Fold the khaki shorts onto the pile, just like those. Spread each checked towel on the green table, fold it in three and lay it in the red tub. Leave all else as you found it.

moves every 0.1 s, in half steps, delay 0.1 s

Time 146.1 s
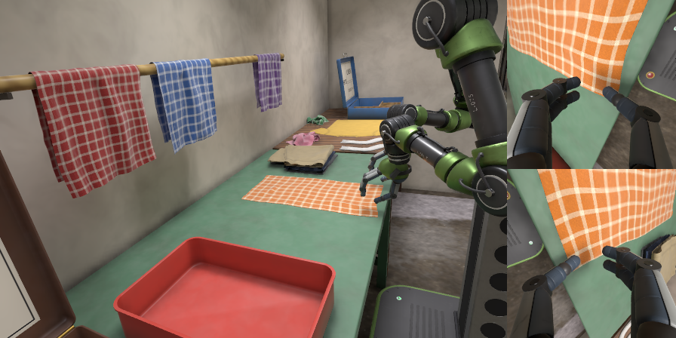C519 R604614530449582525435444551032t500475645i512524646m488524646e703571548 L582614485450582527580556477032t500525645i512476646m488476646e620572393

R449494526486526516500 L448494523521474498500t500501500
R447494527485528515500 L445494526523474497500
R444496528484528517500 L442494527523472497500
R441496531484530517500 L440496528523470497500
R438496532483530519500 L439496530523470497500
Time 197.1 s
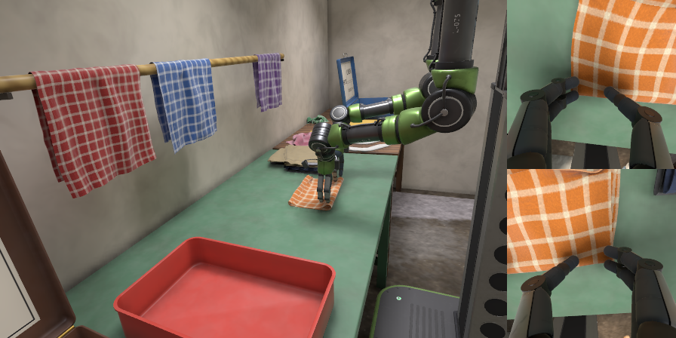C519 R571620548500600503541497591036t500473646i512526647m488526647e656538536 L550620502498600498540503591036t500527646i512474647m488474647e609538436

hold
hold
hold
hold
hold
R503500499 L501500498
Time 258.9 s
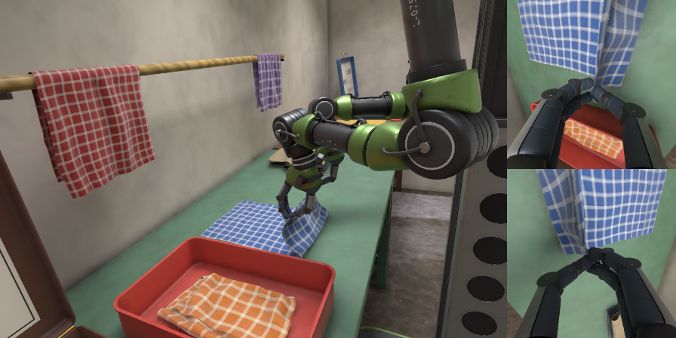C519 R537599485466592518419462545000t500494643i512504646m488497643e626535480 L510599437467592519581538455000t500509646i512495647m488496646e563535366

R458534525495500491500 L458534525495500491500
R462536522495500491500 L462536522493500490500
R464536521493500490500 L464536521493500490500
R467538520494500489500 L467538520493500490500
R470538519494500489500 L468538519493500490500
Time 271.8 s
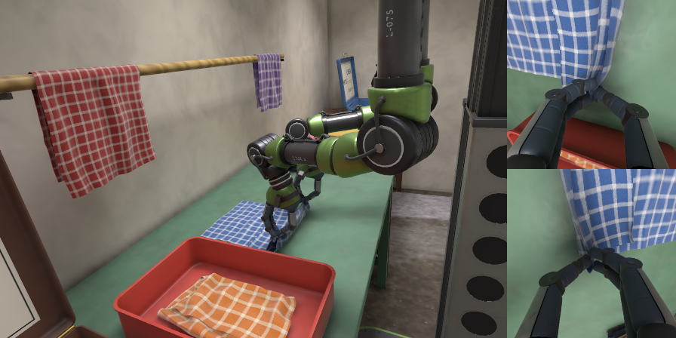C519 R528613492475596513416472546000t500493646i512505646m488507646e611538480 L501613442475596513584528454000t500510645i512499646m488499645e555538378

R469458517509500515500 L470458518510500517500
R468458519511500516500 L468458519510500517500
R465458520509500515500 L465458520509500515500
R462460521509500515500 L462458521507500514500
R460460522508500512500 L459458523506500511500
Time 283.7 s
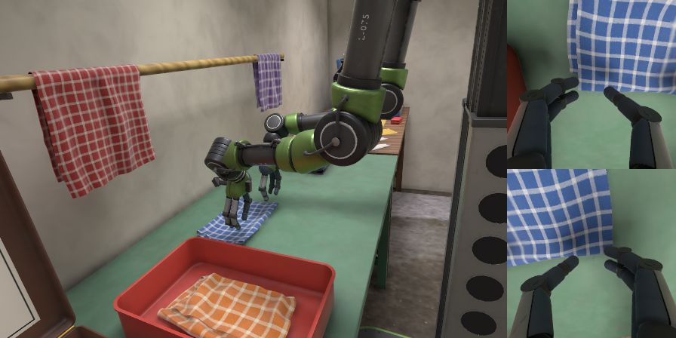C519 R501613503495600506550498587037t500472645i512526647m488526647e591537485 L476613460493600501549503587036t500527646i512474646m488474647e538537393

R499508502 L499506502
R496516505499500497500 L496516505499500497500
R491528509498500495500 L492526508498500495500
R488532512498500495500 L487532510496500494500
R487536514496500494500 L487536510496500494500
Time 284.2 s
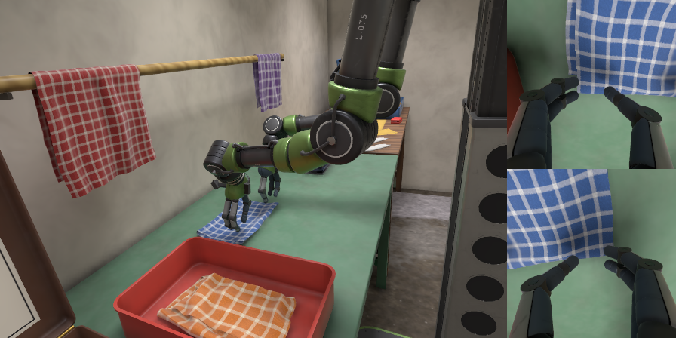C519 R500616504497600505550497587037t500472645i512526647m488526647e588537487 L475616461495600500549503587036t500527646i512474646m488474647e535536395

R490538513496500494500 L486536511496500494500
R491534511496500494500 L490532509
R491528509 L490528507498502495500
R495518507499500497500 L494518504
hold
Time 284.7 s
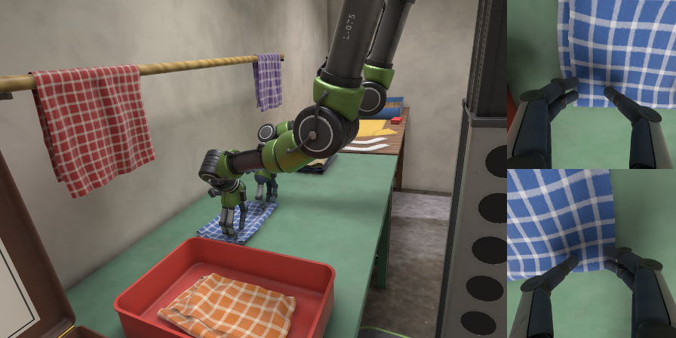C519 R497623506501600503550497587037t500472645i512526647m488526647e581535490 L472623462498600498550503587036t500527646i512474646m488474647e529534400

hold
hold
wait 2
R501500498 L503502499
R501504498 L503504499
R501506498 L503506499
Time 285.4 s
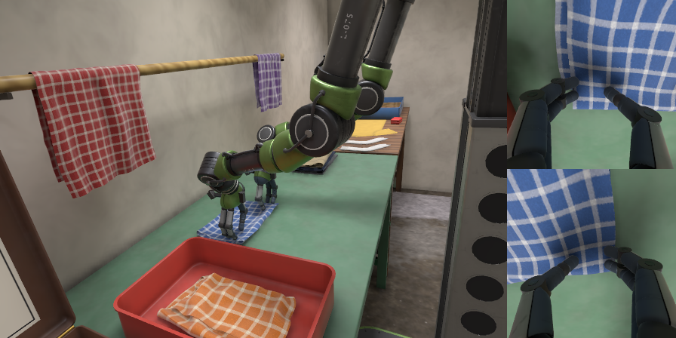C519 R497623507501600503550497587037t500472645i512526647m488526647e580535490 L472623462499600498550502587036t500527646i512474646m488474647e528534401

R503506499 L501506498
R502506501 L500506500
R502506501 L500506500
R500506500 L500506500
R500506500 L503506499
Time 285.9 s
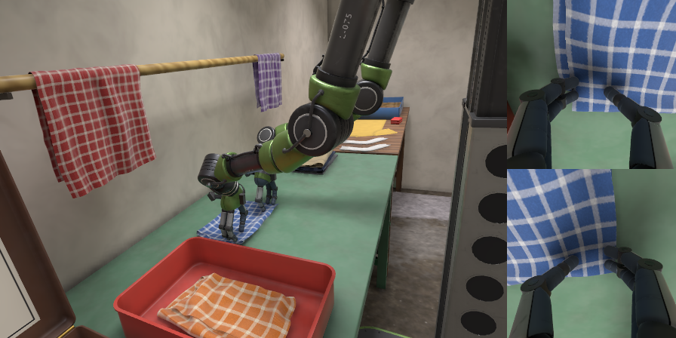C519 R497625507501600503550497587037t500472645i512526647m488526647e579535491 L472625463499600498550502587036t500527646i512474646m488474647e527534401

hold
hold
hold
Rt500504500i500496500m500496500 Lt500496500i500504500m500504500
R502504496i500495500m500495500 L502506501t500495500m500505500
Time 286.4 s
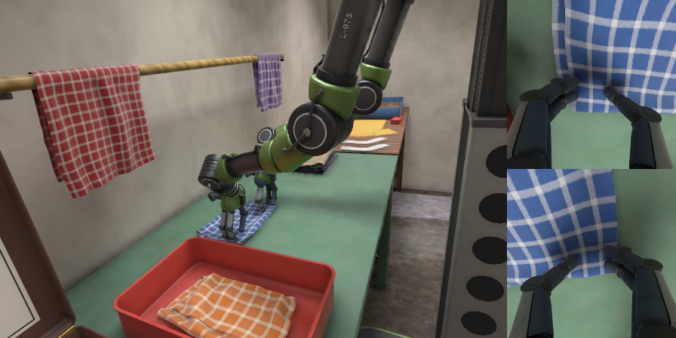C519 R497625507501600502550498587035t500473645i512526647m488526647e579534491 L472625463499600498550502587035t500526645i512474646m488474646e527534401

R501504494t500504500i500495500 L503504503i500505500
R499504493t500504500i500495500m500495500 L505504504t500495500i500504500m500505500
R500506491t500504500i500495500m500495500 L507504505t500495500i500504500m500505500
R500506491t500504500i500495500m500495500 L507506505t500495500i500505500m500505500
R500504491t500504500i500495500m500495500 L506506507t500495500i500505500m500505500
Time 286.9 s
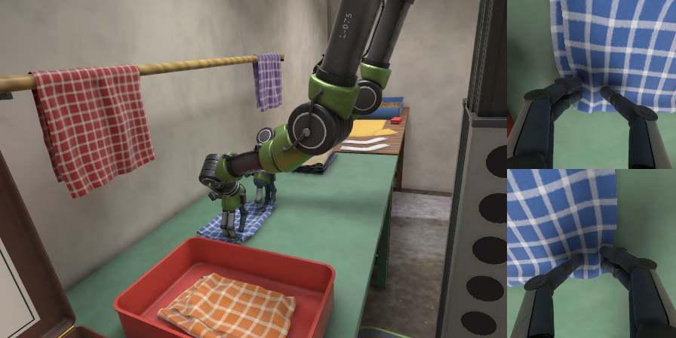C519 R496625506501600502550498587023t500479645i512519647m488519647e578534491 L473625464499600498550502587023t500521645i512479647m488481647e527533402

R500506491t500504500i500495500m500495500 L506504507t500495500i500505500m500505500
R498506490t500504501i500495500m500495500 L507504505t500495500i500505500m500505500
R498506490t500504501i500494500m500495500 L507504505t500495500i500505500m500505500
R498506490t500504500i500494500m500495500 L507506505t500495500i500505500m500506500
R500506491t500505500i500494500m500495500 L507506505t500495500i500505500m500506500
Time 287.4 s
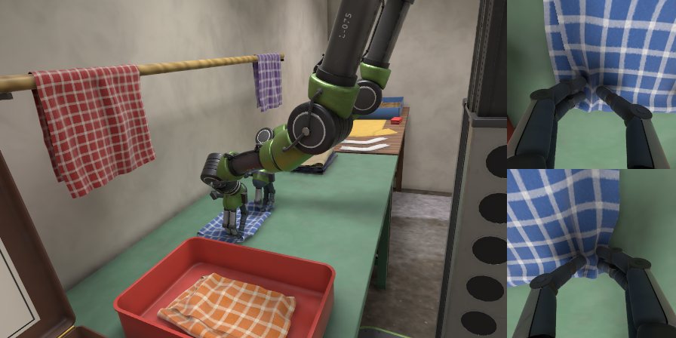C519 R495625504501600503550497587012t500484646i512513647m488514647e578534490 L473625465499600498550502587011t500514646i512485647m488486647e527533402

R500506491t500505500i500494500m500494500 L507504505t500495500i500506500m500506500
R501504492t500503500i500498499m500494500 Lt500495500i500506500m500506500
Rt500500499m500494499 L504506502t500495500i500506500m500506500
R502506495m500496499 Lt500495500i500506500m500506500
Rt500513495i500489496m500490496 Lt500494499i500507499m500507499
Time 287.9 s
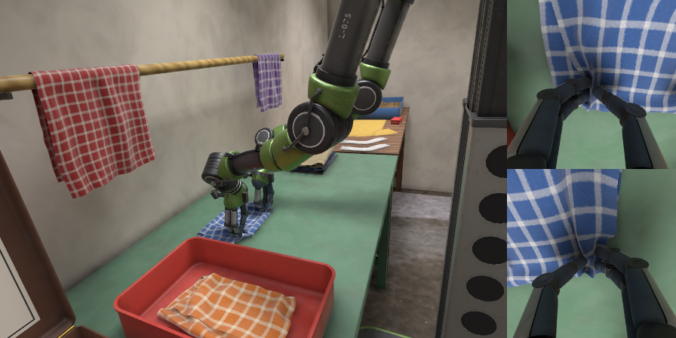C519 R495625503501600503550497587009t500485646i512512647m488510647e578534490 L474625466499600498550502587000t500509646i512491648m488492648e527533403

Rt500525488i500481491m500482491 L503504499t500499499i500507499m500502499
Rt500532481i500475487m500477487 Lt500492497i500507497m500508497
Rt500530482 Lt500480490i500516492m500517492
Rt500528483 Lt500470482i500523487m500524487
Ri500476488 Lt500469479i500524486m500526485
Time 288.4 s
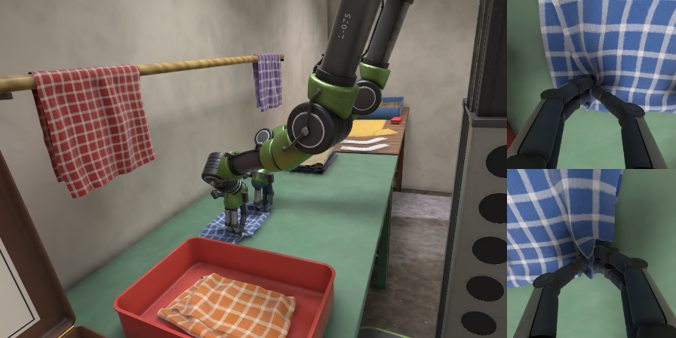C519 R495625503501600503550497587002t500489644i512510646m488507645e578534490 L474625466499600498550502587000t500507645i512495646m488495647e527533403

Lt500470480
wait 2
L502502495t500475484i500519489m500520488
L501502494t500494494i500502496m500503496
L498502490t500517500i500483500m500484500
L498500490t500525501i500475501m500476500
L498498490t500527502i500475502m500474501
L497500492t500522501i500481501m500478500
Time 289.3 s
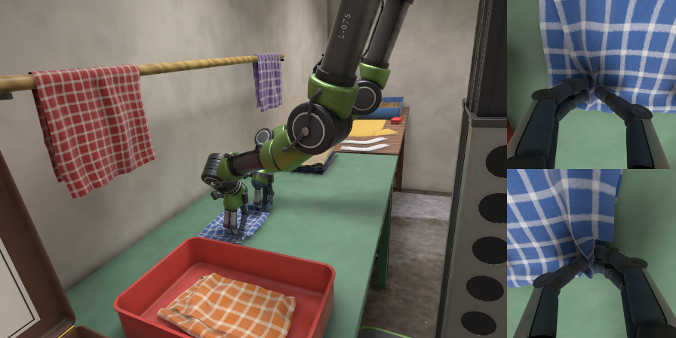C519 R495625503501600503550497587002t500489644i512510646m488507645e578534490 L473625465499600498550502587026t500522645i512479646m488480646e527533402

L497500492t500515500i500488500m500487500
L497500492t500509500i500492500m500497500
L497500492t500497500i500502500m500505500
L497500492t500482497i500514498m500514498
L497498492t500470492i500523495m500521495
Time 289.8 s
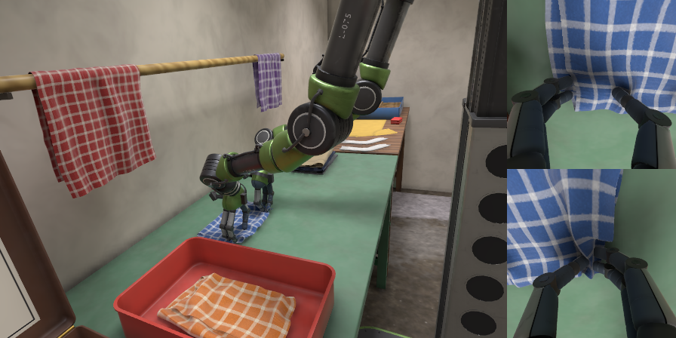C519 R495625503501600503550497587002t500489644i512510646m488507645e578534490 L473625464499600498550502587052t500537645i512467646m488468646e527534402

L497498492t500470489i500524493m500522494
L497498492t500482494i500516496m500515496
L497498492t500496501i500506500m500506500
Lt500505505i500498503m500498503
Lt500506505i500496504m500496504
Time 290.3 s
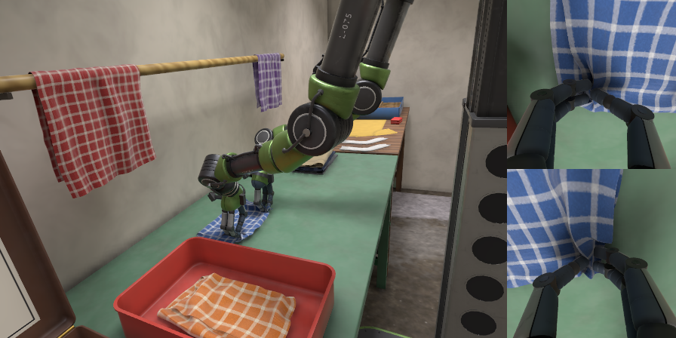C519 R495625503501600503550498587002t500489644i512510646m488507645e578534490 L472625463499600498550502587001t500508639i512492641m488490641e527534401

L500502496t500506504m500496503
Lt500505503i500497502m500497502
Lt500504503
Lt500504502i500498501m500498501
hold
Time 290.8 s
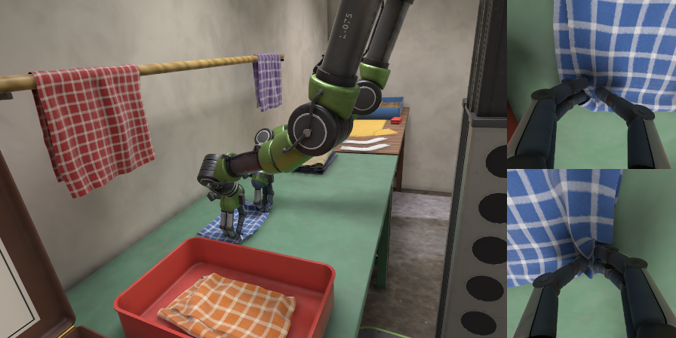C519 R495625503501600503550497587002t500489644i512510646m488507645e578534490 L472625462499600498550502587012t500516644i512487645m488485645e527534401

hold
Lt500501501
L503494499i500498501m500499500
L502484496t500501501
L501474494500498500500
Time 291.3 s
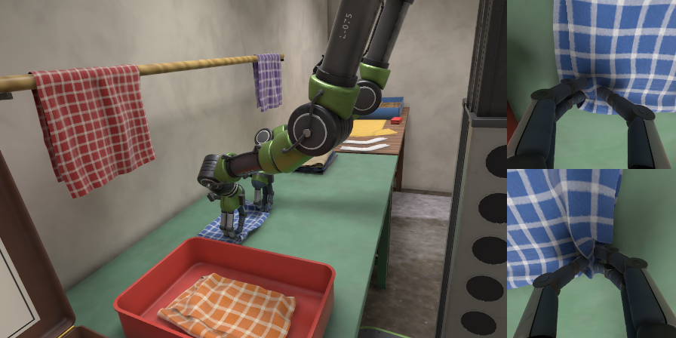C519 R495625503501600503550497587002t500489644i512510646m488507645e578534490 L472625462499600498550502587016t500518645i512485646m488483646e528534401

L499472488
L498476484t500503500i500495500m500497500
L496486481t500511500i500487500m500488500
L494496478t500513500i500485500m500487500
L493504477i500489500
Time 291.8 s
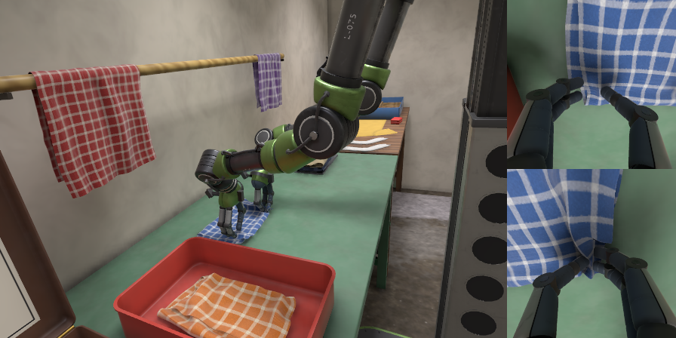C519 R495625503501600503550497587002t500489644i512510646m488507645e578534490 L471621459499600498549502587035t500527645i512475646m488475646e530535398

L494508480
hold
hold
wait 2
L501504498497500501500
L501510498
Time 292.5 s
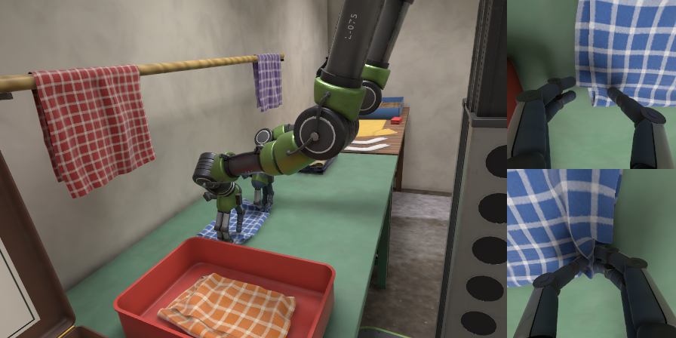C519 R495625503501600503550497587002t500489644i512510646m488507645e578534490 L470622456499600498549502587045t500532645i512469646m488470646e529535398

L501514498
L498514499
L498510499
hold
hold
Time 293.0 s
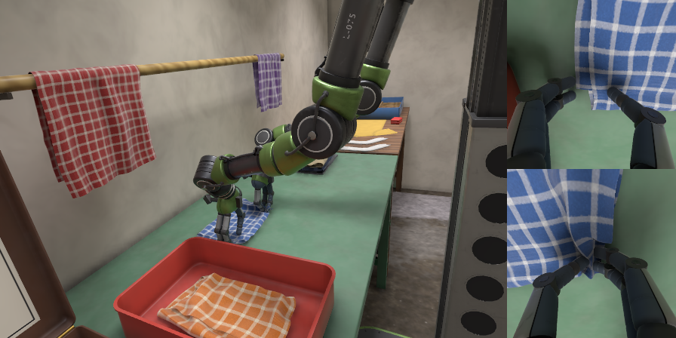C519 R495625503501600503550497587002t500489644i512510646m488507645e578534490 L470624456498600497549503587045t500532645i512469646m488470646e528534399

L503500499
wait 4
L500502500
L500504500
L500508500
L503508499
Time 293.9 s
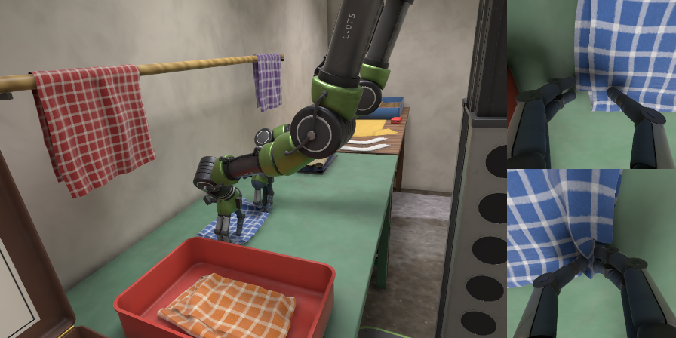C519 R495625503501600503550497587002t500489644i512510646m488507645e578534490 L470625456498600497549503587045t500532645i512469646m488470646e528534399

L503508499
hold
L501506498m500500501
Lt500501501
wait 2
Lt500501501
hold
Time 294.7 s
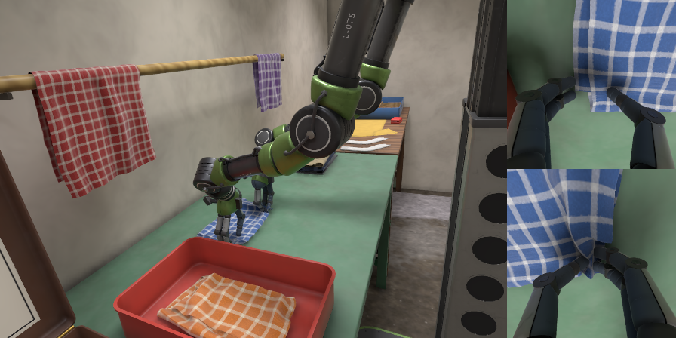C519 R495625503501600503550497587002t500489644i512510646m488507645e578534490 L470625456499600498549502587044t500531645i512469646m488470647e528534399

hold
L503506499t500496501i500505500m500506500
L504506502
L505506502t500495500i500505500m500506499
L505506504t500495500i500505500m500506500
L505506504t500495500i500505500m500505500
L505506504t500495500i500505500m500505500
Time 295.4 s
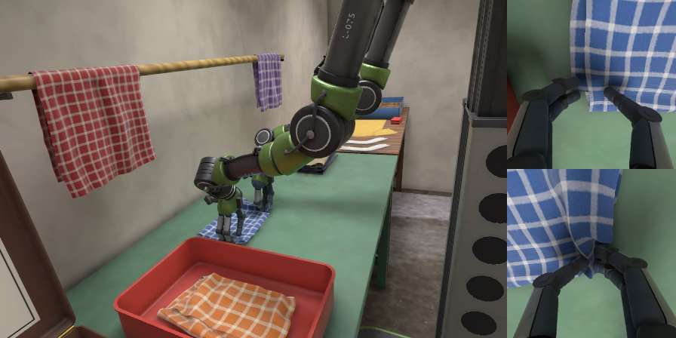C519 R495625503501600503550497587002t500489644i512510646m488507645e578534490 L470625458499600498549502587031t500525645i512477646m488478647e528534399

L505506504t500495500i500505500m500505500
L507506505t500496500i500505500m500505500
L507506505t500496500i500505500m500505500
L507506505t500496500i500505500m500505500
L507506505t500496501i500505500m500505500
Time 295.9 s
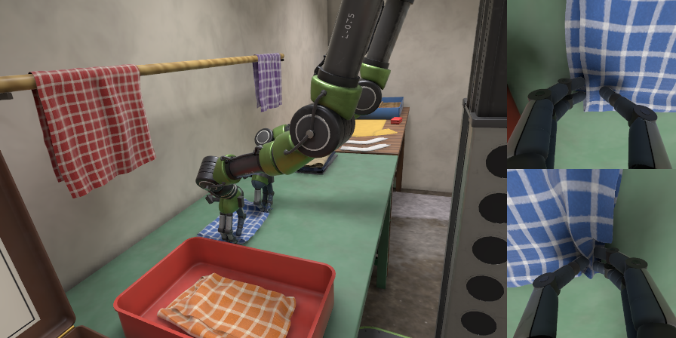C519 R495625503501600503550497587002t500489644i512510646m488507645e578534490 L471625459499600498549503587018t500519645i512483647m488485647e528534400

L507506505i500505500m500505500
L507506505t500497501i500505500m500506500
L507506505t500496500i500506499m500506499
L507506505t500496500i500502499m500506499
L507506505t500495500i500502499m500506500
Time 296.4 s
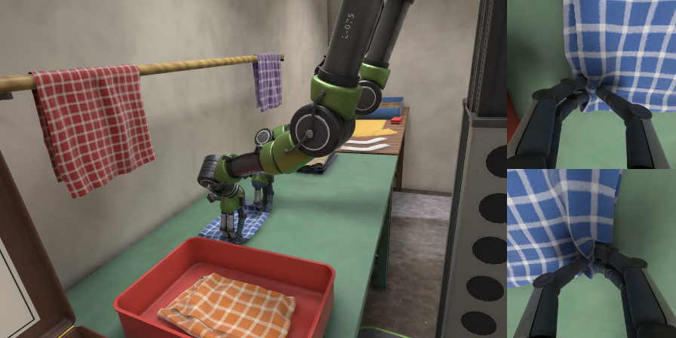C519 R495625503501600503550497587002t500489644i512510646m488507645e578534490 L472625460498600497549503587008t500514645i512485647m488492647e528534400

L507506505m500505500
Lt500496500m500505500
Lt500496500i500503499m500505499
Lt500498500
Lt500490496i500511496m500511495
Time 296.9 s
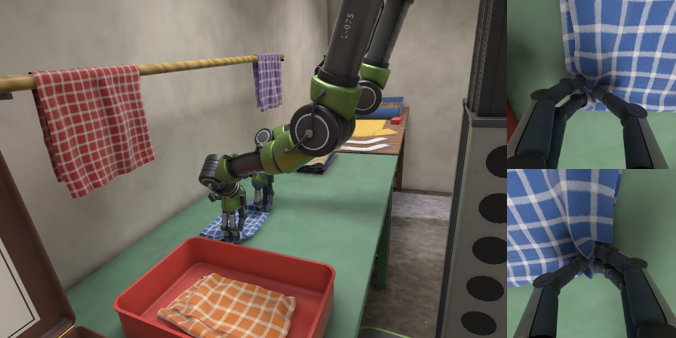C519 R495625503501600503550497587002t500489644i512510646m488507645e578534490 L472625461498600497549503587002t500509645i512484647m488496648e528534400

Lt500480489i500520492m500520490
Lt500472482i500525488m500526484
hold
hold
Li500517491
Lt500476485
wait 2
R502496501 L501496498502500501500
R502486501501500503500 L498486499501500503500
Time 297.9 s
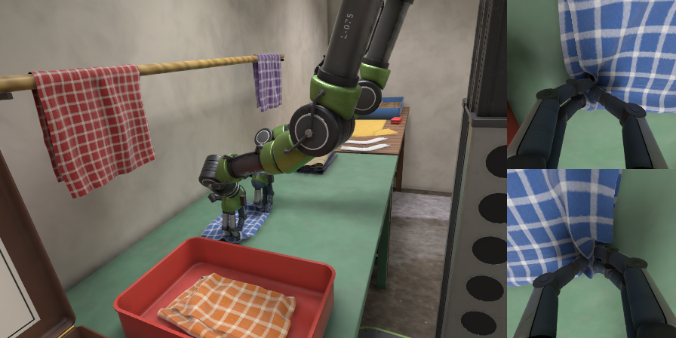C519 R495625503501600503550497587002t500489644i512510646m488507645e578534490 L472626461498600497549503587000t500505643i512494644m488497647e528534400

R499476502503500503500 L496476500502500505500
R497468503504498506500m500479489 L495466502504498506500
R494462504506498507500 L495462502506498507500
R494458504506498507500 L495458502505498509500
R494458504504498506500 L495458502505498509500
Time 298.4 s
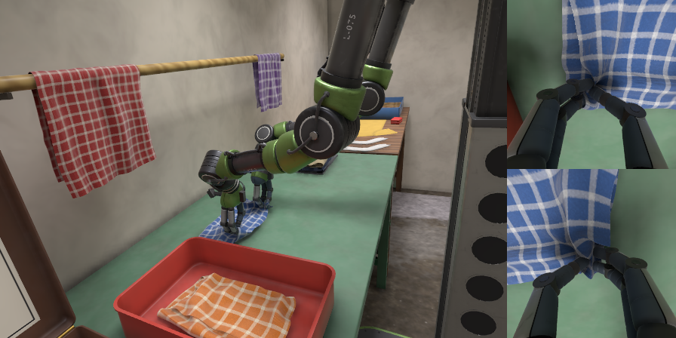C519 R494620504498600505549497587002t500489644i512510646m488507645e581535489 L471620462495600500548503587000t500505643i512494644m488497647e531535398

R494460504503498508500 L492460503505498509500
R494464504504498506500 L492464503
R497470503504500506500 L495470502504500506500
R497480501503500503500 L497478501
hold
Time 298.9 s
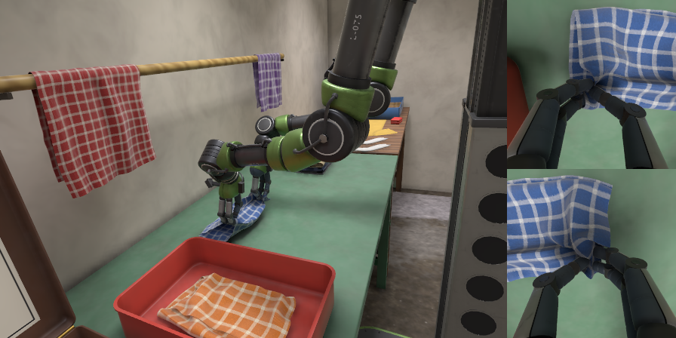C519 R492613504493600507548497588002t500489644i512510646m488507645e584536488 L470613463490599502548502588000t500505643i512494644m488497647e534536396

hold
hold
hold
R508504497 L507506494498500499500
R514510493498500499500 L512512492
R520516489499500497500 L521518487497500497500
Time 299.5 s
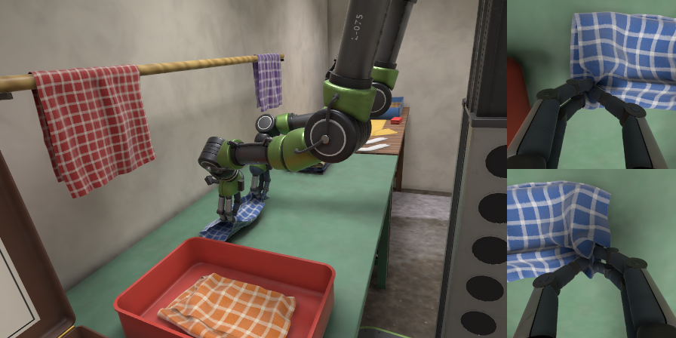C519 R493613504493599507548497588002t500489644i512510646m488507645e585536487 L470613462490599502548503588000t500505643i512494644m488497647e535536395

R525520487497500497500 L526522485
R529524484 L531524483498500495500
R534526482497500497500 L535526480498500495500
R536528479498500495500 L535526480498500495500
R538526479498500495500 L538526479498500495500
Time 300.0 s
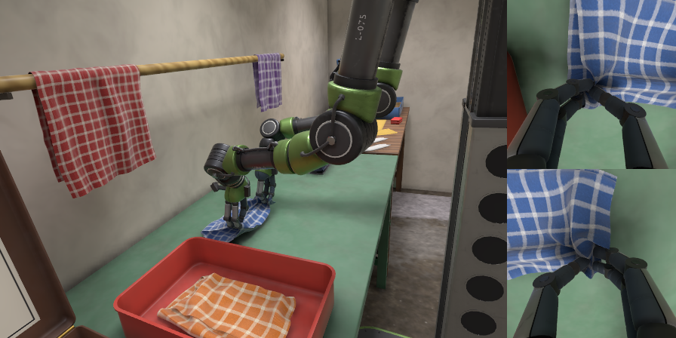C519 R498618501495600505548497588002t500489644i512510646m488507645e588537486 L476618459493600501548503588000t500505643i512494644m488497647e537537394

R538526479496500494500 L538526478496500494500
R538524479496500494500 L538526478496500494500
R538522479496500494500 L536522479496500494500
R535520480 L535520480
R532518481497500497500 L532518481497500497500
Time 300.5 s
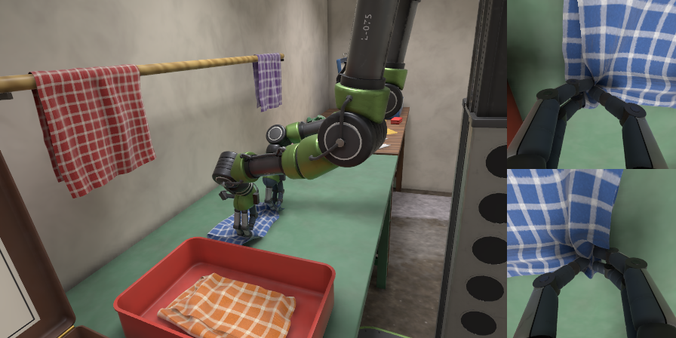C519 R505623497499600503548497588002t500489644i512510646m488507645e591537485 L483623455497600499548503588000t500505643i512494644m488497647e541537391

R526514485497500497500 L527514484497500497500
R519508491 L518508488
R511504494
hold
L503500499
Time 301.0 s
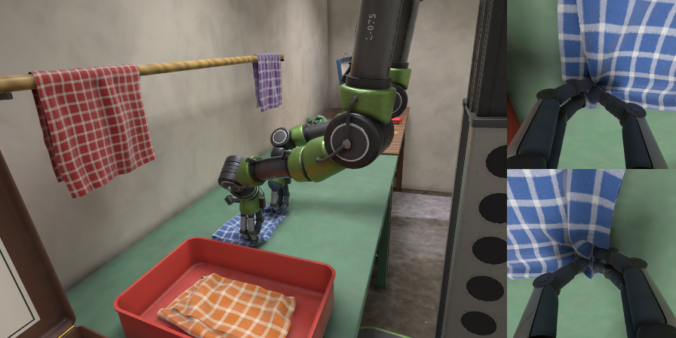C519 R509625495501600502548498588002t500489644i512510646m488507645e593538484 L486625453499600498548503588000t500505643i512494644m488497647e542538390

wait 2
L499498497t500481488i500512494m500520488
L498498495t500500498i500496500m500500497
L497498492t500523503i500477503m500482500
L497498492t500531503i500472502m500467500
L498500490t500531502i500474501m500468500
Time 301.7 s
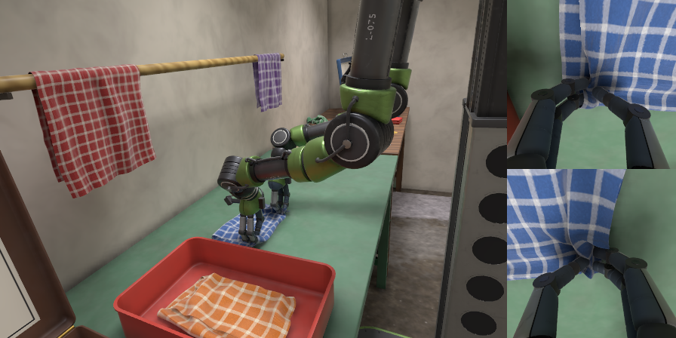C519 R509625495501600502548498588002t500489644i512510646m488507645e593538484 L486625453499600497548503588026t500523645i512477646m488482647e542538390

L497498492t500515500i500487500m500481500
L497498492t500505500m500493500
L497498492
L497498492
L497498492
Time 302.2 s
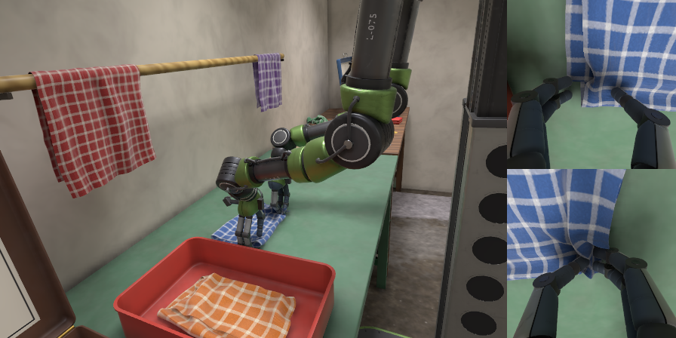C519 R509625495501600502548498588002t500489644i512510646m488507645e593538484 L485625451499600497548503588056t500538645i512464646m488464647e543538389

L497498492
L497498492
L500500491
L500500491
L498498490
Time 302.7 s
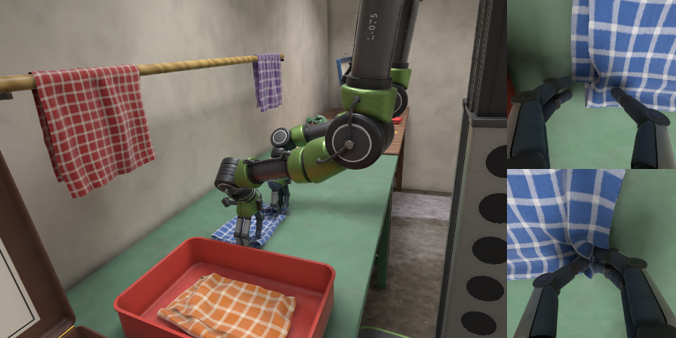C519 R509625495501600502548498588002t500489644i512510646m488507645e593538484 L484625449499600497548503588056t500538645i512464646m488464647e543538389

L497498492
hold
hold
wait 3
L501492498
L502484496501500503500
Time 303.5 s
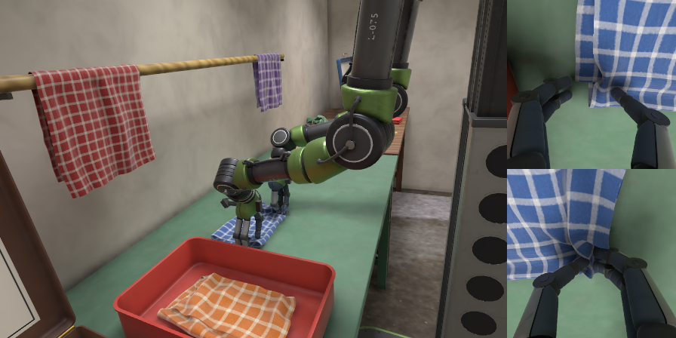C519 R509625495501600502548498588002t500489644i512510646m488507645e593538484 L484625449499600497548503588056t500538645i512464646m488464647e543538389

L500478496503500503500
L501476494504500506500
L501474494504502506500
L502474495504502506500
L502476496504504506500
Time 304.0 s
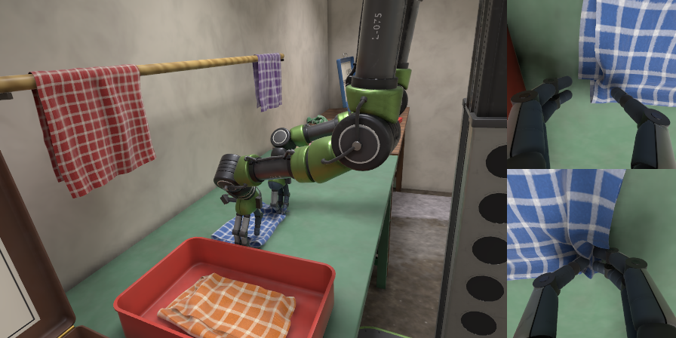C519 R509625495501600502548498588002t500489644i512510646m488507645e593538484 L483621448496600499548503588056t500538645i512464646m488464647e546538387

L503478497504508506500
L503484497502518505500
L505486498500528504500
L505486498500536504500
L505486498500542504500
